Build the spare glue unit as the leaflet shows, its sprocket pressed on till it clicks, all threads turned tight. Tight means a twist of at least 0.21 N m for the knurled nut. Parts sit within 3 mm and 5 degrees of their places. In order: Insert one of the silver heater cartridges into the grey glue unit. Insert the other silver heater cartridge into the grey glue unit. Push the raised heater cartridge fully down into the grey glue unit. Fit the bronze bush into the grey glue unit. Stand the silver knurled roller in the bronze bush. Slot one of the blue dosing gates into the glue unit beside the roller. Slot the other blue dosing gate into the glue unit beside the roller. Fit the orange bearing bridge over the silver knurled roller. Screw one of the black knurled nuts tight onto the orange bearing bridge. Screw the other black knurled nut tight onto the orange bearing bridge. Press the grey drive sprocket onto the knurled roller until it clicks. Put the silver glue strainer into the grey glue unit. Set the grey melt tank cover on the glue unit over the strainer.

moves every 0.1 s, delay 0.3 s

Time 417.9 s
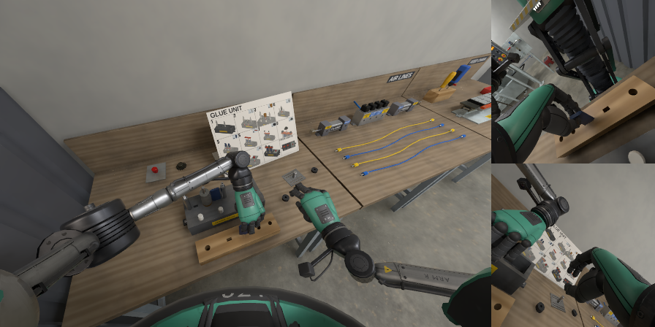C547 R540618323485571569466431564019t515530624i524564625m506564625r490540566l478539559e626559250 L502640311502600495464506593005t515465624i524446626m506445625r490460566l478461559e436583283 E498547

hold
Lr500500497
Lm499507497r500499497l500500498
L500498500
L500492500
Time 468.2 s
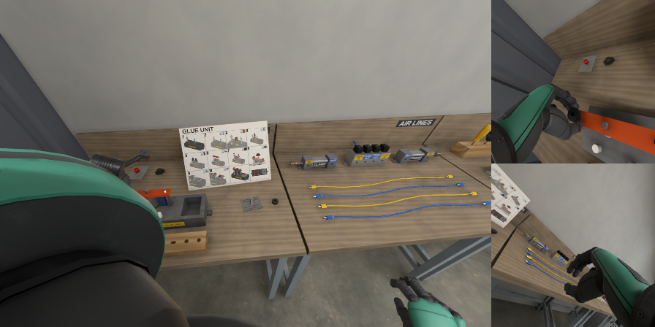C540 R587621283529571565510431571019t515530624i524564625m506564625r490540566l478539559e613562173 L391628360500600500568500427023t516472624i524434626m506434625r490460564l479461558e411592258 E534540

L501500500500554499500t501481494r500500497l500500498
L501500500500555499500t502481494i499510497
L501500500500555499500t501491498i500505499m500505499r500500499
L502499501500555499500t501500500i500499500m500500501r500500501l500500501
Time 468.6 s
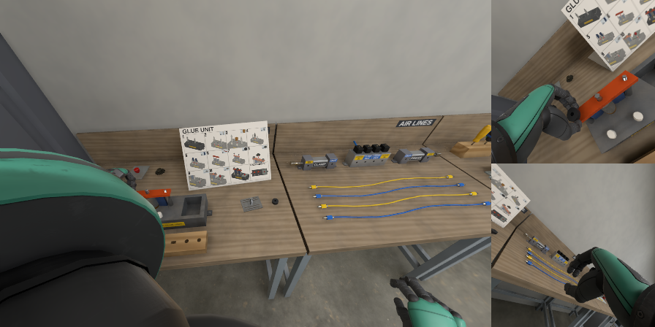C540 R587621282529571565510431571019t515530624i524564625m506564625r490540566l478539559e614562173 L390628359499600499493499400021t514471624i523435625m506434625r490460561l479460556e400580253 E534540

L502499501500527499500t501501500i500498500m500499500
L502500500500483500500t501500500i500497500m500497500
L501500499500454501500t500500499i500497500m500496499
L501499498501445501500i500496500m500496500
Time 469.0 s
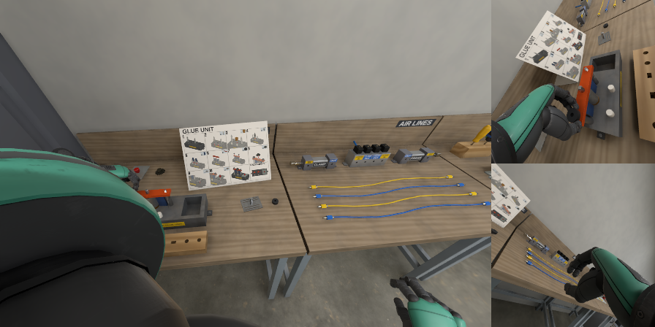C540 R587621283529571565510431571019t515530624i524564625m506564625r490540566l478539559e614562173 L390627360500600500423499437023t514473624i524436625m506434625r490460560l479460554e395573269 E534540

L500499500501444500500m500498500e517523467
L500499501501445500500t500502500r500500501l500500501
L500499502501445501500e523527490
L499498502501445501500r500500502l500500502
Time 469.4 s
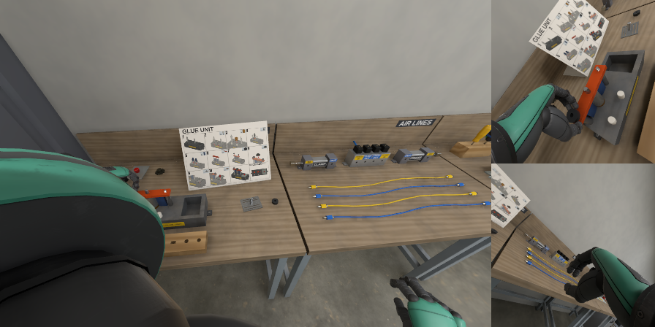C540 R587621283529571565510431571019t515530624i524564625m506564625r490540566l478539559e613562173 L390628360500600499461499408028t515475624i523432625m506430624r490460561l478460555e397576258 E534540

L499498501502444501500r500500502
L500498500501444502500r500500502
L500498501501444501500t501497501i500503501m500504501r500500504l501501503
L500498501501443501500e524515543
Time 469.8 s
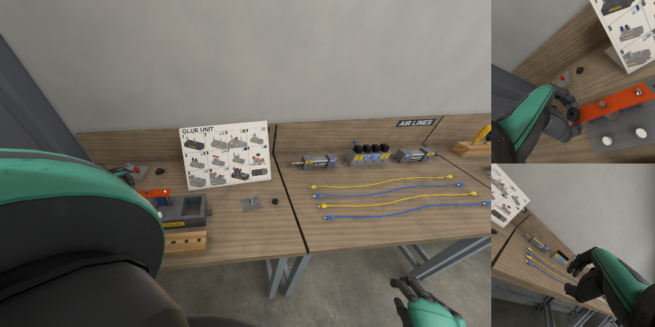C540 R587621282529571565510431571019t515530624i524564625m506564625r490540566l478539559e613561172 L390628359501600499549498413031t514476624i524430625m506430625r490460562l478460557e410591255 E534540

L500498501500468501500i500504500m500504500
L500499501499513501500t500499500i500501500m500501500
L500500499499544501500t500493498i500504499m500504498r500499498l500499498
L500499498500554500500t501486496i499506498m500506497r500500497l500500497
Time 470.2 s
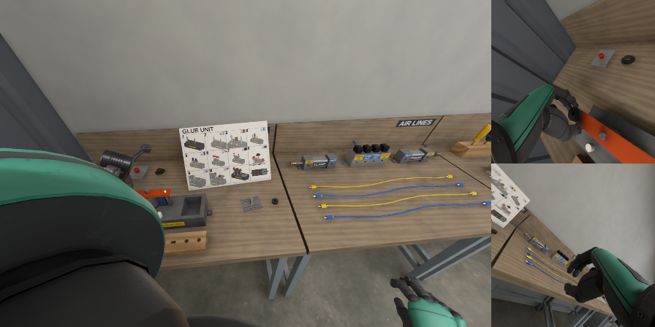C540 R587621283529571565510431571019t515530624i524564625m506564625r490540566l478539559e613561173 L391628360501600501594499467028t515475624i524432626m506432626r490460566l479461559e418597267 E534540

L501499499500556500500t502480494i499510497m499510496l501500497e473476468
L502499500500556500500t501483494r500500497l501500497
L502499501500555499500t500483495i499511497m500512496r500500497
L502499501501554499500l500500497
